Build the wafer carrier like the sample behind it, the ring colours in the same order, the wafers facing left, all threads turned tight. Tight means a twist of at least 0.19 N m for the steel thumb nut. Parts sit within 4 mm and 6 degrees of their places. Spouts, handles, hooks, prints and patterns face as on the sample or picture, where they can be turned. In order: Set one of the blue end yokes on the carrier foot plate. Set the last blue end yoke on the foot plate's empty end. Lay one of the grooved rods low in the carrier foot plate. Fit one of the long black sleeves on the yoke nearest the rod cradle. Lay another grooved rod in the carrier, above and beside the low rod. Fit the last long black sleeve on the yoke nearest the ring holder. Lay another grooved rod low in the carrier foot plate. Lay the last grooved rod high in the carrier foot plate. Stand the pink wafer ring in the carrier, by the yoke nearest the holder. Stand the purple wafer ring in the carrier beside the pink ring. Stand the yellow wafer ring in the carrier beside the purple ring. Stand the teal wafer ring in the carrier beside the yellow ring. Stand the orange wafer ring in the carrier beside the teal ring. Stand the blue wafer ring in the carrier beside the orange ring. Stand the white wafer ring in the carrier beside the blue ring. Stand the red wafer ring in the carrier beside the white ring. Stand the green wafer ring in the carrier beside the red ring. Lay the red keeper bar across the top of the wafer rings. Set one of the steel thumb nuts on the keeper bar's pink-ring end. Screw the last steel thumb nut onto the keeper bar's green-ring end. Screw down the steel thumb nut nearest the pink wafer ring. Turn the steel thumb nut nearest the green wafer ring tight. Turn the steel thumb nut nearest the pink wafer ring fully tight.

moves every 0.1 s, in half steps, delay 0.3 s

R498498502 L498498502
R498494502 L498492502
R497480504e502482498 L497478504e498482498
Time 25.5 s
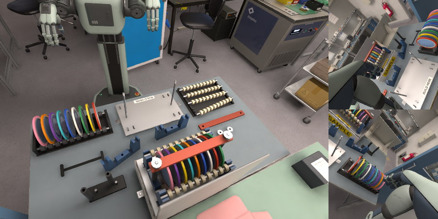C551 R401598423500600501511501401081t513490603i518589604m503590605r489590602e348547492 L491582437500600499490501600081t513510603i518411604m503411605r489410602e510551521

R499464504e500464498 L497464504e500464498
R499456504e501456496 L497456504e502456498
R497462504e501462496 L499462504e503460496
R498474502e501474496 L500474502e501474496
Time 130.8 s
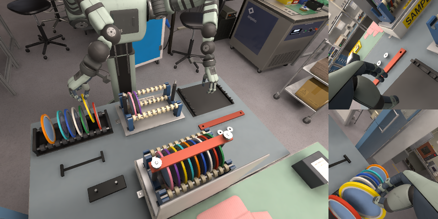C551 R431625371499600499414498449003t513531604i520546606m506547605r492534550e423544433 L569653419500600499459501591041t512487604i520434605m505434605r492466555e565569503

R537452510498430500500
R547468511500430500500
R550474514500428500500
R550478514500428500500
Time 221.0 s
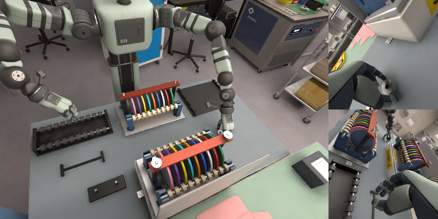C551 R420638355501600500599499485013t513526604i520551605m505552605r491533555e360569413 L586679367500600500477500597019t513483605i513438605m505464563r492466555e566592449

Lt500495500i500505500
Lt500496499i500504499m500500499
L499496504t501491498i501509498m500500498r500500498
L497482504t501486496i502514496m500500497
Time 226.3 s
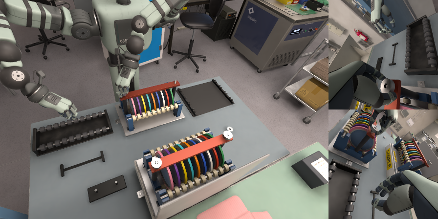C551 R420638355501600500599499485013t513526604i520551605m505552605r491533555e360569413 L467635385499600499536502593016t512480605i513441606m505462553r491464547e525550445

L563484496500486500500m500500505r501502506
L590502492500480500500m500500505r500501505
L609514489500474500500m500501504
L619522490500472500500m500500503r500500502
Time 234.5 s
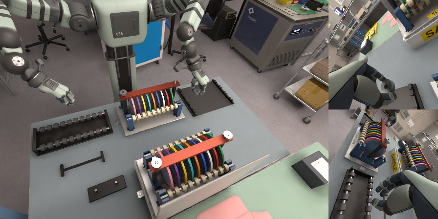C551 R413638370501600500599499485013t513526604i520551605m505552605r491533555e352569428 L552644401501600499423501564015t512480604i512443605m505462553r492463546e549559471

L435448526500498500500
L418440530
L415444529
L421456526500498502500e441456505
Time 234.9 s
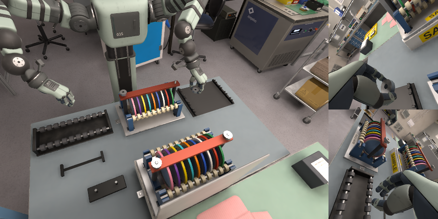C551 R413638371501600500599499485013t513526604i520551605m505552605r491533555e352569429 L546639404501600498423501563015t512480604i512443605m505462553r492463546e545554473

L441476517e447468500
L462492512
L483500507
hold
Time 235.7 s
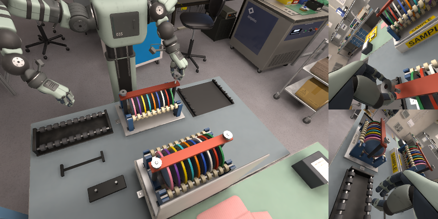C551 R413638370501600500599499485013t513526604i520551605m505552605r491533555e352569428 L525629410500600498422501562015t512480604i512443605m505462553r492463546e532545473

L500500502
L499504504
L499506504500500498500
L499508504
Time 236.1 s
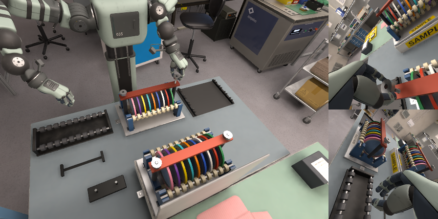C551 R413638371501600500599499485013t513526604i520551605m505552605r491533555e352569429 L525629410500600498422501562015t512480604i512443605m505462553r492463546e532545473

L499510504
L499512504t499485496
L501514504
L501514504
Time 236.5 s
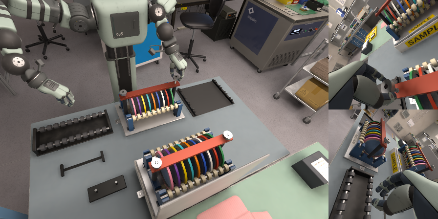C551 R413638371501600500599499485013t513526604i520551605m505552605r491533555e352569429 L524631410501600499422502562015t512480604i512443605m505462553r492463546e531545472

L501512504
L502510502
hold
hold
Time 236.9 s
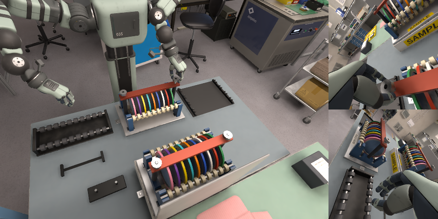C551 R413638371501600500599499485013t513526604i520551605m505552605r491533555e352569429 L524634410501600499422501562014t511480604i512443605m505462553r492463546e531547470

hold
Rt500497501i500506501m500497498 Lt502486497
Rt500485502i499518502m499488488
Rt500473501i496529500m499483472
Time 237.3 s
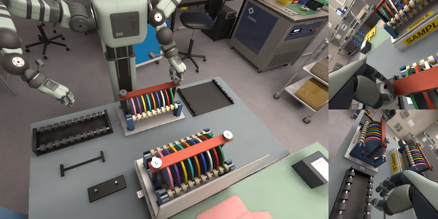C551 R413638371501600500599499485013t513526604i520551605m505552605r491533555e352569429 L524635410501600499422502562014t510480604i512443605m505462553r492463546e531547470

Rt500469498i496530497m500490466
Rt500476497i495520496m501498473
Ri496510497m501501486
Rt500495499i497503499m501500494
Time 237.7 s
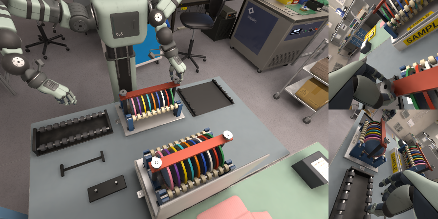C551 R413638371501600500599499485042t513502606i517579606m504535578r491533555e352569428 L525635410501600499422501562015t511480604i512443605m505462553r492463546e531547470

hold
hold
hold
R527488508t500501501i500493502
R559478513t500505501i500489502
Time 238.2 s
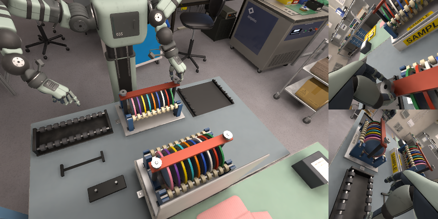C551 R413638371501600500599499485061t512490603i513589604m505536563r491533555e352569428 L525635410501600499422501562015t511480604i512443605m505462553r492463546e531547470

R588468522t500508501i500487501
R605462528t500510501i500489500 Lt503485496
R614458534t500510501i500490500
R618460536t500507499i500495500
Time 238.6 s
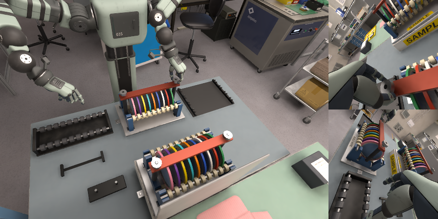C551 R423634373501600500599500485052t512493604i513578606m505536563r491533555e356566426 L525635410501600499422501562015t511480604i512443605m505462553r492463546e531547470

R616468534t500506499i500495500
R612482534t500507499i500495500
R603508528500498500500t500509500i500496500e573488463
R587532524t500503500i500495500m500500499
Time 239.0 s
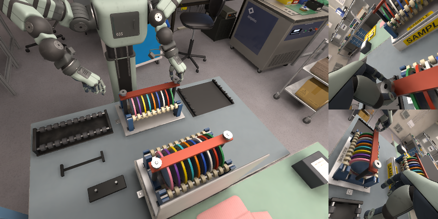C551 R448627380500600500599500485036t513505605i513569605m505536563r491533555e369557422 L525635410501600499422501562014t512480604i512443605m505462553r492463546e531547470

R560542515t500499500i500499500
R533538509t500501500
R514522504i500499500
R504508503t500506499i500495499m500500498r500501498
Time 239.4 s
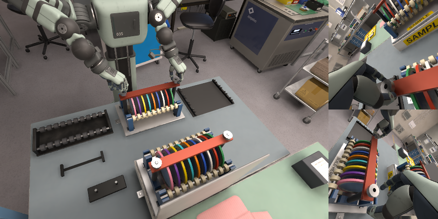C551 R466632385499600501599501486027t512510605i513564605m506536562r491533555e383556415 L525635410501600499422501562015t512480604i512444605m505462553r492463546e531547470

Rt500502500i500501500m500500501r501500500
Rt500501500m500500501
R498498502 Lt501489497i502511497
R489498504r500500501 L502498502t500496499i501504499
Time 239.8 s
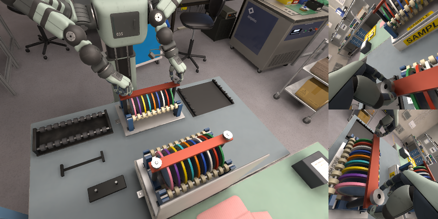C551 R468635385500600501599500486023t513514604i513562605m506536561r491534554e385557413 L525635410501600499422501562015t512480604i512443605m505462553r492463546e531547470

R479498505 L504498503500500502500t500501500i500499500
R475500494
R476500482 L501498504i500499500
R472500484 L493498509t499500500i500499500
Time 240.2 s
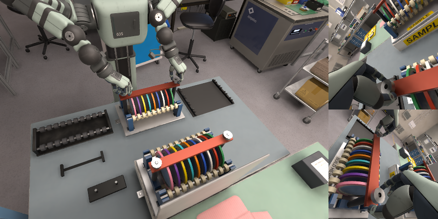C551 R466635386500600501599500486025t513513604i513565605m505536562r492533555e383557414 L525635410500600499422501562017t512482604i512443605m505462553r492463546e532547470

R466500495i500496500 L484498512t500502500i500497500
R466498513 L473498506t500506500i500493500m500501503r500501502
R471498528 L466498499t500504500i500495499m500500505r500502505
R486498536i501497499 L461498504i501498499m500500505r500502506
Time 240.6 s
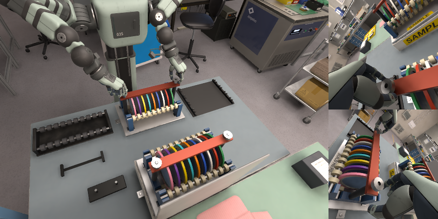C551 R460635382500600501599500486026t513513604i512567606m505536562r492533556e379558415 L524635411500600499422501562020t512483604i512438606m505462553r492463546e531546470

R502500541 L465500515i501502499m500500505r500502505
R521500536i501501500 L479500529i501504500m500501504r500501504
R534500528i501503501 L494500536i500505500
R541500510i500505501 L511500536i499505500m500500502r500500502
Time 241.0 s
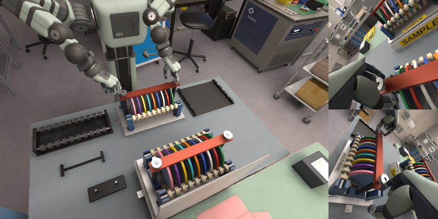C551 R456635388500600501599500486023t513513604i512561604m506536562r492533556e374558418 L516635411500600499422501562027t512487604i513430605m505463559r492466552e526545468

R541500494i500507501 L525500532
R532500477i499507500 L535502520
R518500464i498508500 L538502504i499497501
R498500461i498505500 L532502487i499496501e526512502
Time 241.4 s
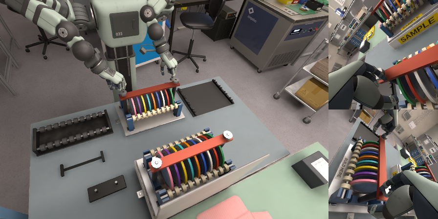C551 R462635391500600501599500487022t513513604i514560605m506536562r492533556e380556416 L516634418500600498422501563023t512487604i514438605m505464562r492467555e527544471

R483500467i498501500 L522500475i499496501e519514493
R472498482 L507498471e504512486
R466498499i500497500 L493498469i500498500
R468498513i501497500 L479498477
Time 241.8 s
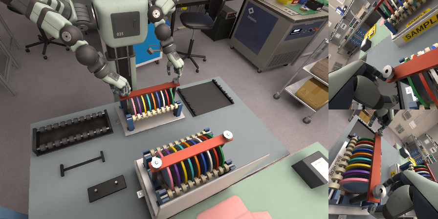C551 R464635383500600501599500486027t513513604i512569605m506536562r492533556e382557414 L524635416500600499422501562024t512487604i512436606m506463562r492466555e533545472

R474498526i501496500 L468498485
R486498536i502495500 L465500501i501502499
R501498543e490504502 L467500517500500500500i501504499
R520500538e507502495 L479498531i501504500
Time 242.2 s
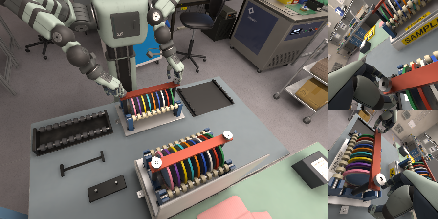C551 R457635384500600500599500486026t513513604i511566605m506536562r492533556e376558417 L520635410500600499422501562027t512487604i511431606m506463562r492466555e529546469

R534500528 L494498538i501504500
R539500510i500504501 L513500536
R540500492i500506501 L524502530
R530500476i499506501 L534502517i499499500
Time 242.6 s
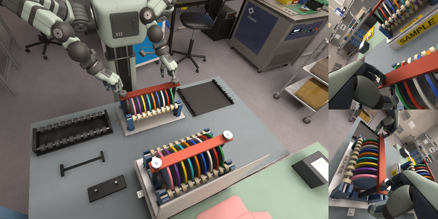C551 R459635391500600501599500486023t513513604i514560605m506536562r492533556e376557417 L514635415500600499422501562025t512487604i513436605m506463562r492466555e526545469

R517500466i499507500 L536502504i499497500
R498502461 L532500487i499496500
R483500469i498500499 L524500475i499495501
R471498481 L507498469i499495501
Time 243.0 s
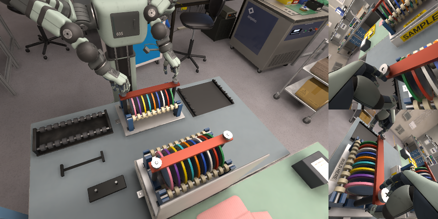C551 R465635387500600501599500487026t513513604i514567606m506536562r492533556e382557415 L521635419500600499422501562023t512487604i513439605m506463562r492466555e531545472

R464498496i499498500 L491498468
R466498513i500497500 L477500476
R472500526i500496500 L470500485i501500500
R487500534i501496500 L465500501i501502500
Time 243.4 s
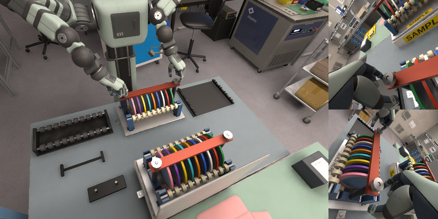C551 R460635382500600501599500486027t513513604i512569605m506536562r492533556e379558415 L523635412500600499421500562026t512487604i512433606m506463562r492466555e531546471

R501500543i501497500 L467498515i501503500
R520498540 L479498529i501504500
R534498528i501502501 L494500538i501505499
R541500508i501504501 L511500536
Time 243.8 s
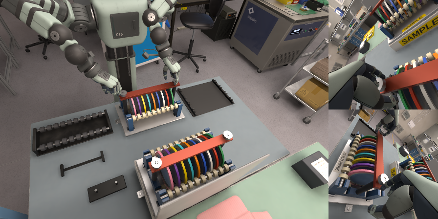C551 R456636389500600501599500486023t513513604i512561605m506536562r492533556e374558418 L515635412500600499422501562026t512487604i513432606m506463562r492466555e526546468

R542502492i500506501 L524500530e507486519
R532500477i499507501 L534502517i499499500e511488520
R519500467i499508500 L536502504
R514502474i499504500 L532502487i498496501
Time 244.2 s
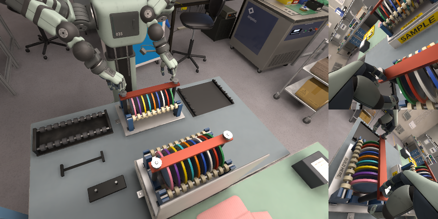C551 R463635390500600501599500487024t513513604i514562606m506536562r492533556e380556416 L517635419500600499422501562023t512487604i514439605m506463562r492466555e527544471

R514500488i499501499 L524500475i499495501
Ri499498500 L509498471
R503498505 L497498469i500497500
Ri500497500 L497498477i501499500
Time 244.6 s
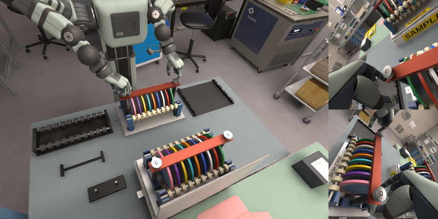C551 R467636385500600501599500486026t513513604i513568605m506536562r492533556e384557414 L524635415500600499421501562025t512487604i512435605m506463562r492466555e530544473

L504498486
Li501501500
L504500501
Li500502500
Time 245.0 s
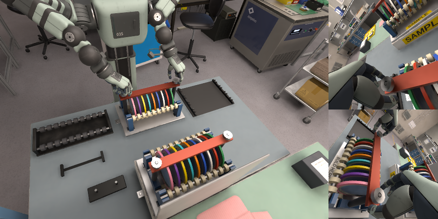C551 R467636386500600501599500486025t513513604i513565605m506536562r492533556e384556414 L524635411500600499422501562026t512487604i512433605m506463562r492466555e529545470

Li500501500
hold
hold
hold
L499498504
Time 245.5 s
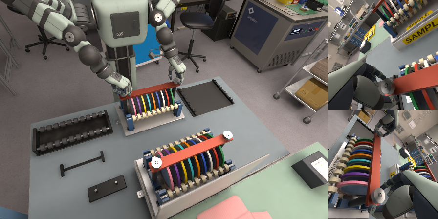C551 R467636386500600501599500486025t513513604i513565605m506536562r492533556e384556414 L524635410500600499422501562025t512487604i513435605m506463562r492466555e529545470

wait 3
R493498505 L495500507
R485500504 L488502510
R479500491 L479502503
R477498480 L470500495
R470500483 L464500500i500504500
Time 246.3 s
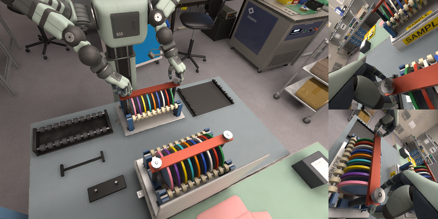C551 R466636386500600501599500486025t513513604i513565605m506536562r492533556e383557414 L523635411500600499422501562025t512487604i513434605m506463562r492466555e529545470

R464500496 L462500512i501506500
R466498513i500497500 L473500528i500508500
R473498528500500500500i500497500 L488500541
R490498537i501497500 L508498540i500505499
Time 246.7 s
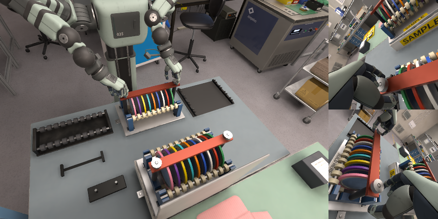C551 R461636382500600501599500486026t513513604i512567605m506536562r492533556e379558415 L518636410500600499422501562027t512487604i513430605m506463562r492466555e524545468

R506498539i501498500e491504503 L523500534
R523500532 L533502519i499500500
R533500521i500502500 L538502504i499497500
R536500506i500504500 L534500489
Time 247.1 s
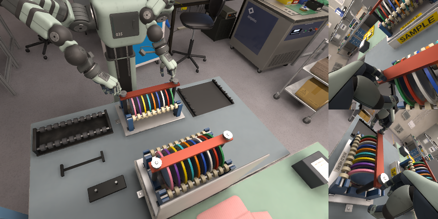C551 R456636387500600501599500486024t513513604i512563605m506536562r492533556e374558418 L515636417500600499422501562023t512487604i513439605m506463562r492466555e525543471

R536500489i500505500 L526500476i500495500
R526500476i499506500 L511500467i500495501
R513500466 L493500465i500495501e495514479
R494500463i498503500 L476500472
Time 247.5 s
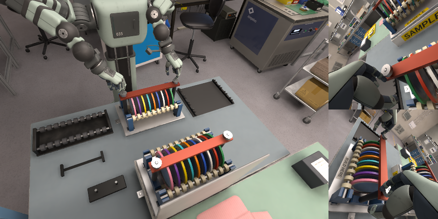C551 R462636391500600501599500487023t513513604i514561605m506536562r492533556e380557416 L523636418500600499422501562023t512487604i512439605m506463562r492466555e530544473

R479500468 L464500482i501499500
R468498483i499500500 L462498500
R466498499i500498500 L465498517i501503500
R469496515i501498500 L477498531i501505500
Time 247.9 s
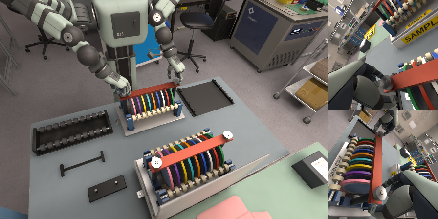C551 R464636384500600501599500486026t513513604i512568605m506536562r492533556e382558414 L521636411500600499421500562026t512486604i512432606m506463562r492466555e527546469

R476498527i501497500 L488500539i501509500
R488498537 L504500541i499513500
R501498543i501497500 L518500543i498517499
R520498544 L535500538i497520499
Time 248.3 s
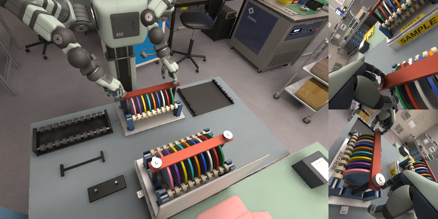C551 R457636383500600501599500486026t513513604i512567605m506536562r492533556e375558417 L515636413500600499422501562031t512487604i515424605m506463562r492466555e524544469

R534498540i502500501 L546500529i494523498
R544498529i502504501 L550500518i492524498
R548500514i501510501 L550502506i491524497
R542500490i500514502 L543502497i491522496
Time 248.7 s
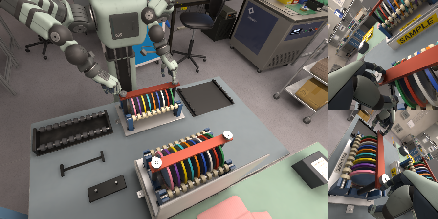C551 R456636387501600501599499484022t513513604i512558604m506536562r492533556e375557418 L516636415499600498424501565030t512487604i522424606m506463562r492466555e528543472

R532500477i499521503 L530502490i491518496
R519500467i498527504 L513502494
R504500462i498535505 L500502498i494509497
R487506468i498539506 L489502508i495507497
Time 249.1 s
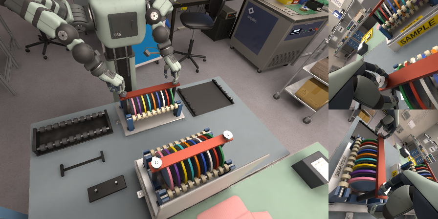C551 R461636389500600502599500486013t513513604i516542601m506536562r492533556e381556415 L519636411499600498424501565022t512487604i518440605m506463562r492466555e530545471

R476508484i497542505 L481500521i496506497e477498490
R476510514i497538502 L482498536i497505498
R477500531i497518497 L489498547i497506498
R484492540i498496500e476506508 L504498553i497507498
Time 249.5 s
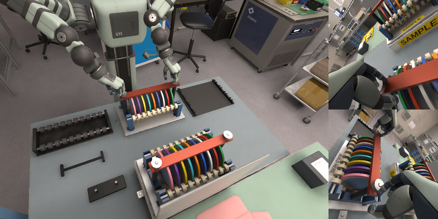C551 R460635382501600501599499486021t513513604i514558605m506536562r492533556e380558415 L517636410500600499422501563022t512486604i512441605m506463562r492466555e525545468

R497494546i500488502 L522498554i497510498
R517494547i503482503 L539498547
R531494549i504479503 L553498539i495513498
R540494545i504476503 L556498529
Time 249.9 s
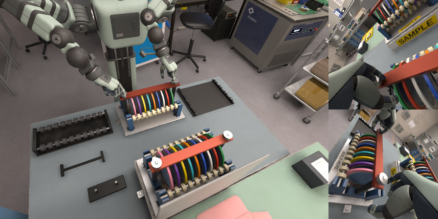C551 R456637384501600501599500485037t513513604i509588602m506536562r492533556e374558417 L514636413499600498423501564026t512486604i513432605m506463562r492466555e526544471

R536494526i505472503 L556500519
R491492503498504500500i504474501 L499496520498498500500i491504499 B500500500
Ri502477498 Li489501499
Ri500476497 L503496519i490504498
